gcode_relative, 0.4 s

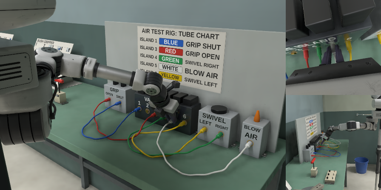R 844 55 58, 58 5 -81, 6 -100 -1, 14. Base. Camera 16 -583 521, 68 66 -33, 69 -72 -1

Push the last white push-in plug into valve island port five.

G91 G1 X-0.4 Y-0.6 Z0.9 A0.0 B0.0 C0.0 S31.7
